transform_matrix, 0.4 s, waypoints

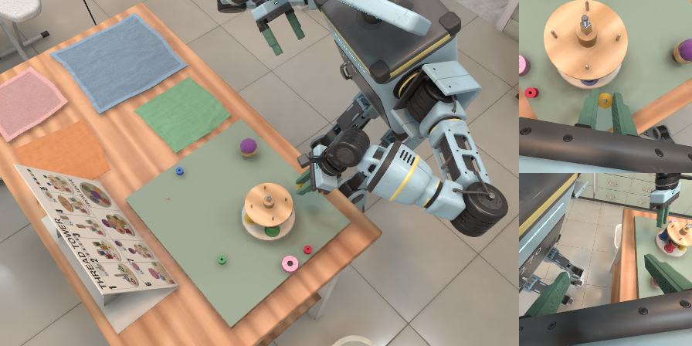R 326 -61 275, -21 74 -64, 83 48 28, 110. L 456 280 120, 43 -20 -88, -42 -91 0, 20. Base. Camera 816 772 1202, -22 -46 -86, -90 43 0
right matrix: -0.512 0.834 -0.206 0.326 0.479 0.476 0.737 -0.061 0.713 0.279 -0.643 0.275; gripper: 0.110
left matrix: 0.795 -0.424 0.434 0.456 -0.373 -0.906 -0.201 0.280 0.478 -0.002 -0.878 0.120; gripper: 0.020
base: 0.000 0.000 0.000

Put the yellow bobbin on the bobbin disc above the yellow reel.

right matrix: -0.512 0.834 -0.207 0.326 0.479 0.477 0.737 -0.061 0.713 0.279 -0.643 0.275
left matrix: 0.822 -0.361 0.440 0.550 -0.318 -0.933 -0.171 0.262 0.472 0.001 -0.882 0.180; gripper: 0.010
